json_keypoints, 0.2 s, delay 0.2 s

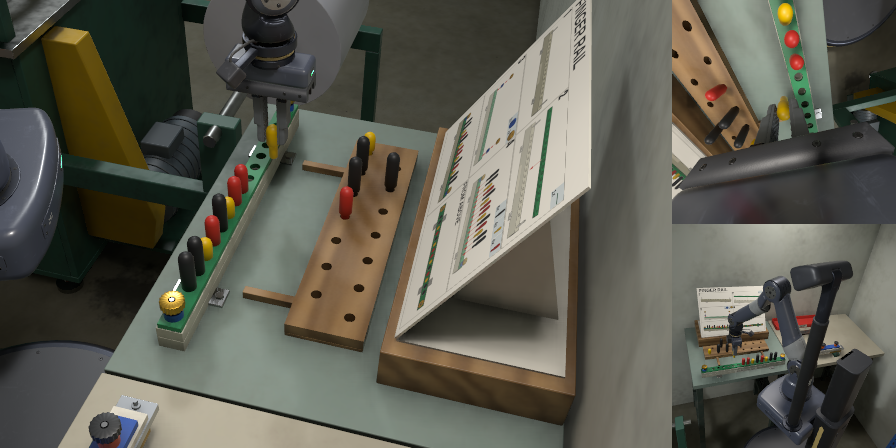R 471 70 117, 1 0 -100, -92 40 -1, 17. Base. Camera 389 -804 745, 15 72 -67, 99 -16 4
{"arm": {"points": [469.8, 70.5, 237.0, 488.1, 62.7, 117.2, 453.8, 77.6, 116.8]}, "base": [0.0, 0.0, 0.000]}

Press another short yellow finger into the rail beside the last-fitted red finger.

{"arm": {"points": [433.6, 67.1, 213.7, 447.3, 61.2, 93.8, 421.3, 72.5, 93.6]}, "base": [-0.2, 0.0, 0.000]}
